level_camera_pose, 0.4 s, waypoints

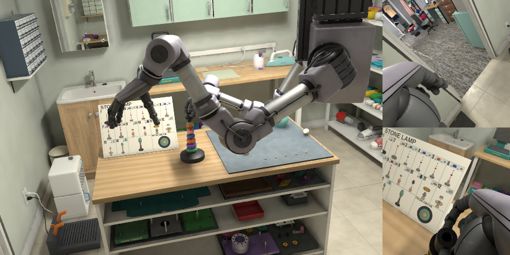R -62 661 1627, -34 92 -17, -35 4 94, 11, tips 14 28 108, 22 62 110, 5 45 63, -12 43 56, -28 40 51. L -183 366 892, 0 100 0, 98 0 -18, 96, tips 15 12 123, 26 -105 124, 5 -106 125, -16 -106 122, -40 -102 103. Base. Camera 901, -3 41 91, 100 8 0
R484665657466592483465504594011t500500500i500500500m500500500r500500500l500500500 L454591473500600500598500482096t500500500i500500500m500500500r500500500l500500500 B500500500

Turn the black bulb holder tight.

R485666657463593493492505600000t504519492i498480486l500499500 L454592473
